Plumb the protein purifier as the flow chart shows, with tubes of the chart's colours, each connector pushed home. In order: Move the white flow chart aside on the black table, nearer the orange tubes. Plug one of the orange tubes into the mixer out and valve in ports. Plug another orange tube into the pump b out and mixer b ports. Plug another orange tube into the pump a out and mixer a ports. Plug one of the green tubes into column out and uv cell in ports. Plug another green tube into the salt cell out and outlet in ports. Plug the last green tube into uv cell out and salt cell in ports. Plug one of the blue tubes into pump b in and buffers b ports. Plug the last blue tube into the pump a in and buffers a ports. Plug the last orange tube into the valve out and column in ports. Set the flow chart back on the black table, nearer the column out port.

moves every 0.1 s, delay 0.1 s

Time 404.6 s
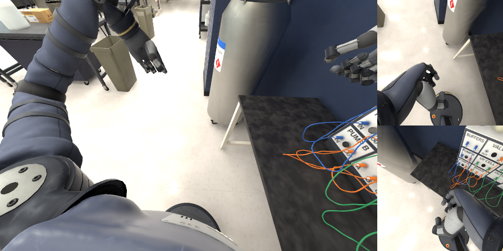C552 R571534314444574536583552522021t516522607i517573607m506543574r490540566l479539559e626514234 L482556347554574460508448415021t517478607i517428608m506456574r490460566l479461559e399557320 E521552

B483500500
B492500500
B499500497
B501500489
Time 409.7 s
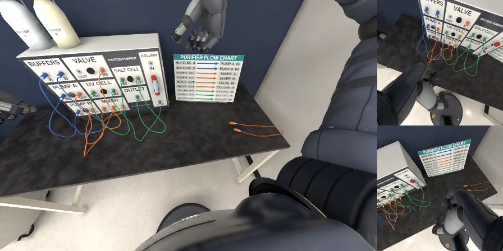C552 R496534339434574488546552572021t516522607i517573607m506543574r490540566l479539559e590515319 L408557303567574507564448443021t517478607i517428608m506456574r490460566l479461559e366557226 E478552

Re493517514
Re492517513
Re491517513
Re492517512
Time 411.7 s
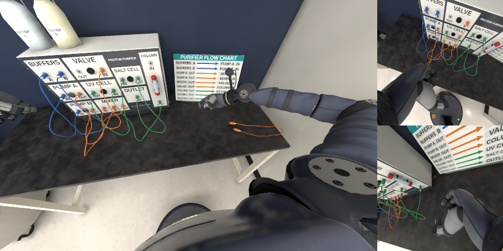C552 R515614367411539476497546589021t516522607i517572607m506543574r490540566l479539559e618564305 L408557303567574507564448443021t517478607i517428608m506456574r490460566l479461559e366557226 E478552

R540547512510507496500
R545542510510507493500
R551536508510506490500
R554531506510505487500
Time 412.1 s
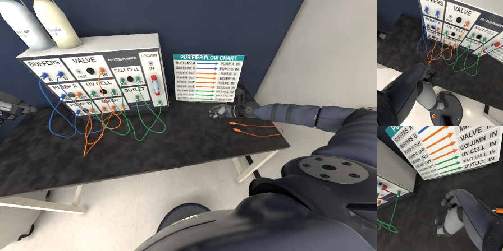C552 R534633372414550491509532594021t516522607i517572607m506543574r490540566l479539559e621565300 L408557303567574507564448443021t517478607i517428608m506456574r490460566l479461559e366557226 E478552

R549522504509504487500
R539513502506503489500
R533509502505502490500
R530507501505501491500
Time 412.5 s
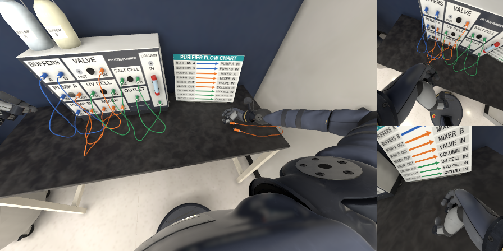C552 R552641374423564501517519597021t516522607i517572607m506543574r490540566l479539559e624561296 L408557303567574507564448443021t517478607i517428608m506456574r490460566l479461559e366557226 E478552

R525505500504501492500
R522503500503501492500
R519502500502501492500e503496494 Le500500500
R519502500503501491500
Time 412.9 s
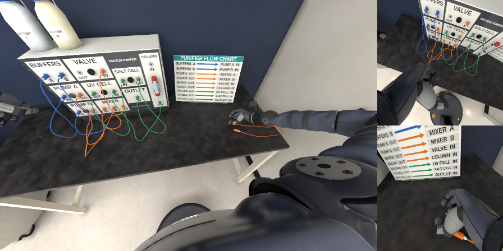C552 R563644374430572504519513597021t516522607i517572607m506543574r490540566l479539559e625559294 L408558303567574507564448443021t517478607i517428608m506456574r490460566l479461559e366558225 E478551

R523503499504501489500e505496491 Le500504503
R525499500506501487500e503487494
R524502498506499485500e502489497
R520507498506499486500
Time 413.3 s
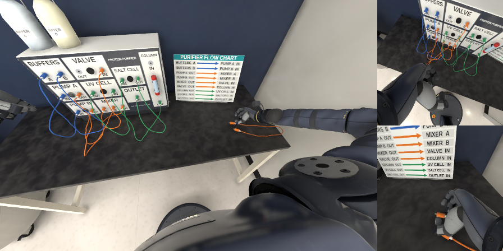C552 R572644373442581508520505598021t516522607i517572607m506543574r490540566l479539559e627556291 L408557303567574507564448443021t517478607i517428608m506456574r490460566l479461559e366557226 E478551

R509506501503499492500
R501507502
R500505501
hold
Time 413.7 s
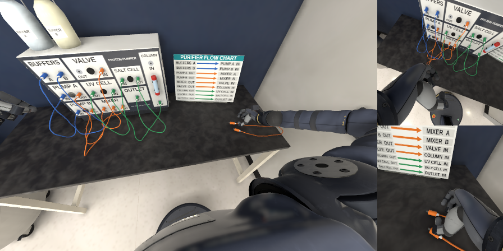C552 R574646374448585510519501598021t516522607i517572607m506543574r490540566l479539559e626556291 L408557303567574507564448443021t517478607i517428608m506456574r490460566l479461559e366557225 E478552

hold
hold
hold
hold
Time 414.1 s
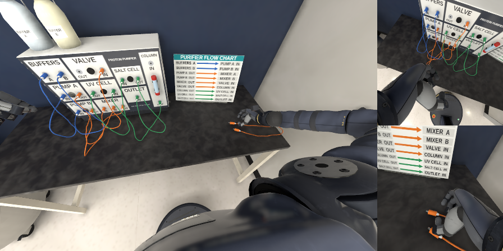C552 R574646374448585510519501598021t516522607i517572607m506543574r490540566l479539559e626556291 L408556303567574507564448443021t517478607i517428608m506456574r490460566l479461559e366557226 E478552

hold
hold
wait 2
R500501499501495500500
R500501499501493500500
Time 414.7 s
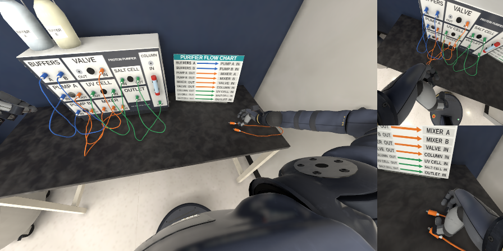C552 R574646374448585509519501598021t516522607i517572607m506543574r490540566l479539559e626556291 L408557303567574507564448443021t517478607i517428608m506456574r490460566l479461559e366557226 E478552

R500501499500495500500
hold
hold
hold
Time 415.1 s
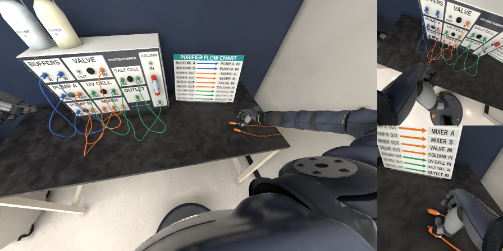C552 R574647373447585507512500599021t516522607i517572607m506543574r490540566l479539559e626556291 L408557303567574507564448443021t517478607i517428608m506456574r490460566l479461559e366557226 E478552

hold
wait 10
R499499500e500500500
Re501505496
Re502507495
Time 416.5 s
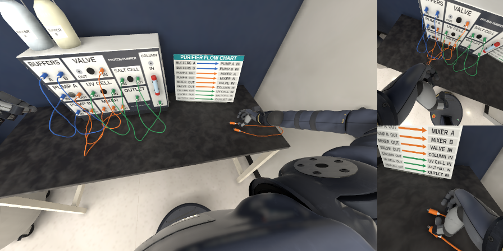C552 R574646373447585506512500599021t516522607i517572607m506543574r490540566l479539559e626556291 L408557303567574507564448443021t517478607i517428608m506456574r490460566l479461559e366557226 E478552

R502500499500499500500
R503499499500495500500e500500499
R499500501500492500500e500502501
R497500502500490500500e482469534
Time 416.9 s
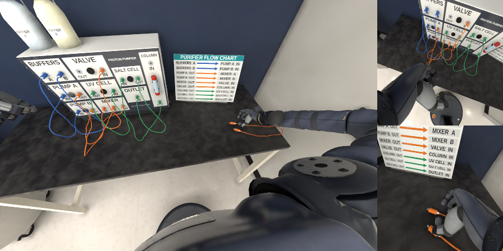C552 R574647373448585505509500600021t516522607i517572607m506543574r490540566l479539559e626556291 L408557303567574507564448443021t517478607i517428608m506456574r490460566l479461559e366557226 E478552

R497500502500489501500e476461542
Re474457544
Re474456544
Re474456543
